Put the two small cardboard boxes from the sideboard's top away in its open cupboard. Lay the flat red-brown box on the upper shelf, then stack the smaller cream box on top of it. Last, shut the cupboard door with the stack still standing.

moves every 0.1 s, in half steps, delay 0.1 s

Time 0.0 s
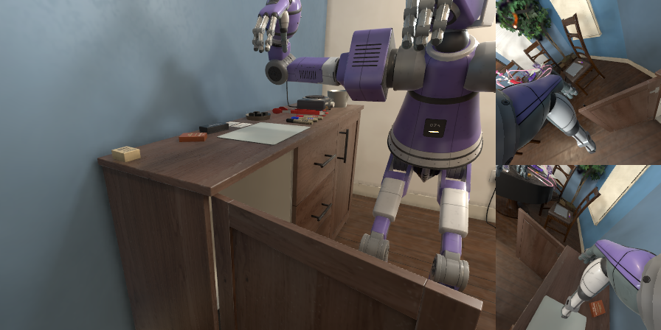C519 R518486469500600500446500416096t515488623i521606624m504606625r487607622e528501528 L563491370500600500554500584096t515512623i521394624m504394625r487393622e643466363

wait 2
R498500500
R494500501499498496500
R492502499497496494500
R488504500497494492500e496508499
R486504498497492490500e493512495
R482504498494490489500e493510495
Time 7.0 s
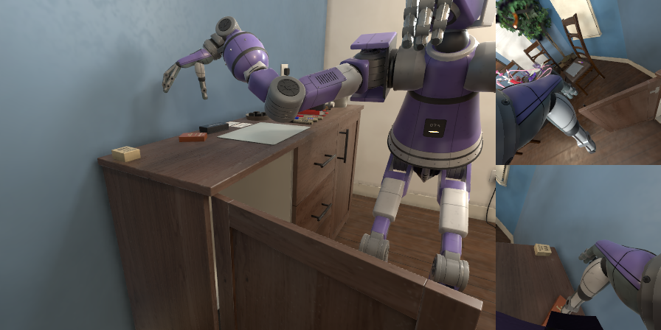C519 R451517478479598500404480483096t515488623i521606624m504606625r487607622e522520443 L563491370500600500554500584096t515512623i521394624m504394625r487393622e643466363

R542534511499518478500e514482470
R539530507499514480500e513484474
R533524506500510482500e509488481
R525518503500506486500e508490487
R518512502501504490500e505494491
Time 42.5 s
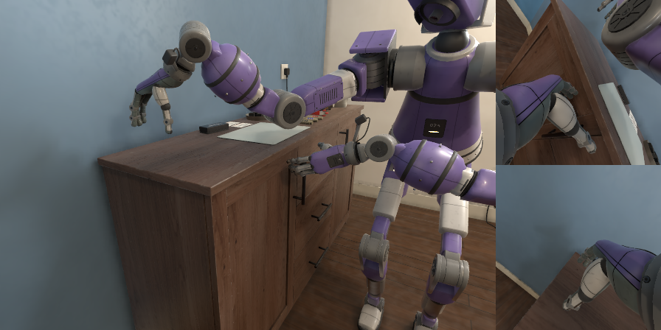C519 R439530423487599500409488539084t515497625i521596626m504596625r487597622e522526448 L541563462464516592584464539096t515512623i521394624m504394625r487393622e642565389

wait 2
L498500502
L494500503500500502500
L491500505
L491500505
L491500507
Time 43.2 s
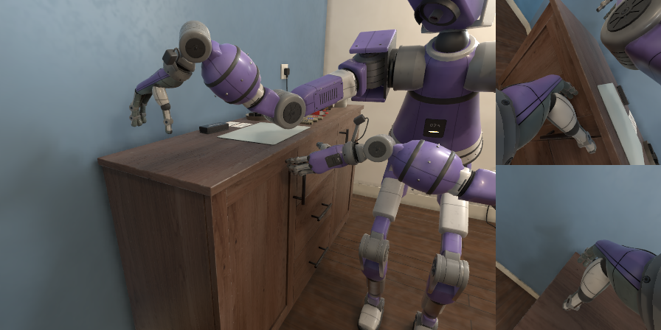C519 R439530423487599500409488539084t515497625i521596626m504596625r487597622e522526448 L540563463464516592585464539096t515512623i521394624m504394625r487393622e641565390

L493500505
L491500505
L491500505
L491500507
L500500500
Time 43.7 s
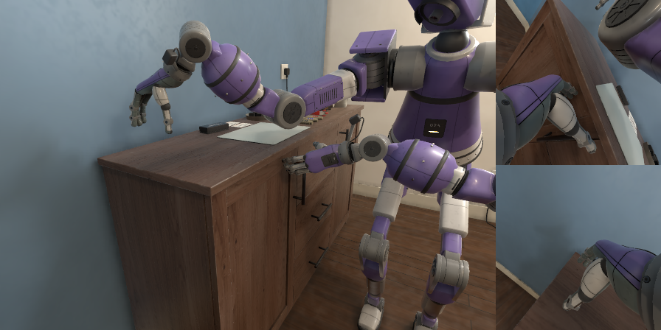C519 R439530423487599500409488539084t515497625i521596626m504596625r487597622e522526448 L538563464464516592585464540096t515512623i521395624m504394625r487393622e639565392

L502500502i501500500
Li501499500
Li500500501
hold
Li500499500
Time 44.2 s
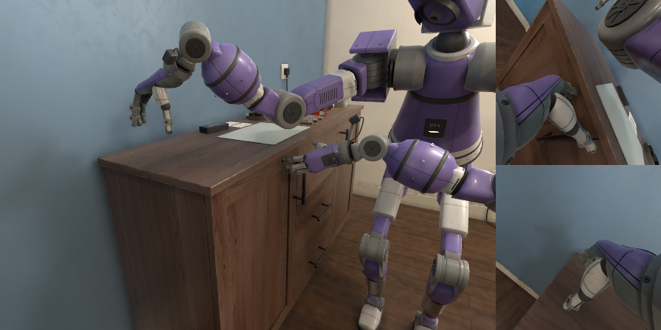C519 R439530423487599500409488539084t515497625i521596626m504596625r487597622e522526448 L538563464463516592585464540096t515512623i521394624m504394625r487393622e639565392

Li500499500
L515500490
L534500479
L552502467
L563500461
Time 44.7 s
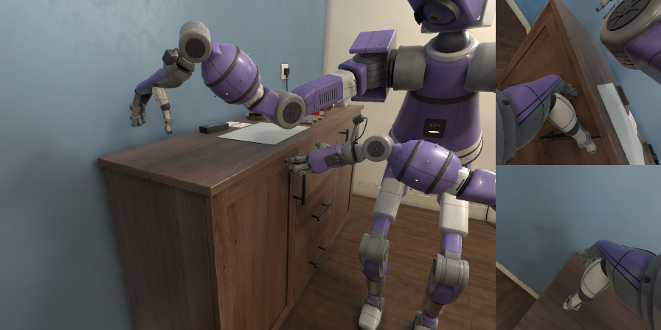C519 R439530423487599500409488539084t515497625i521596626m504596625r487597622e522526448 L541563462464516592585464540096t515512623i521396625m504394625r487393622e642566390

L558500464e560498464
L547500472e546494470
L528500484e528494480
Le511496492
L500500500500500500500
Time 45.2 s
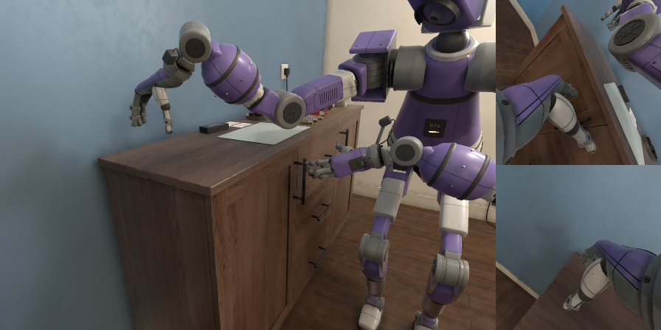C519 R439530423487599500409488539084t515497625i521596626m504596625r487597622e522526448 L554563454463516592584464540096t515512623i521396625m504394625r487393622e655565383

hold
hold
L500500500
hold
hold
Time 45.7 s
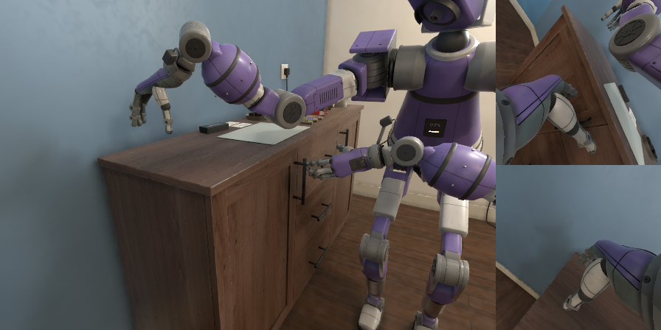C519 R439530423487599500409488539084t515497625i521596626m504596625r487597622e522526448 L554563454463516592584464540096t515512623i521396625m504394625r487393622e655565383

hold
hold
hold
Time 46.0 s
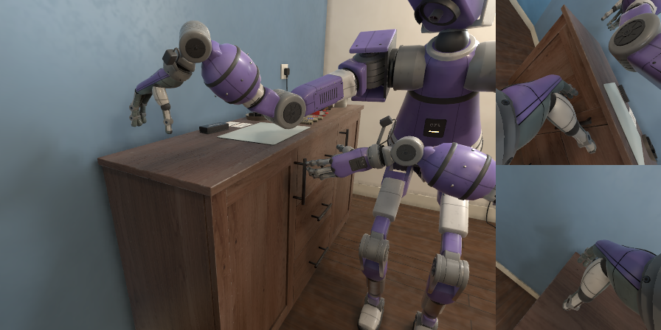C519 R439530423487599500409488539084t515497625i521596626m504596625r487597622e522526448 L554563454463516592584464540096t515512623i521396625m504394625r487393622e655565383

hold
hold
hold
hold
hold
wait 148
done
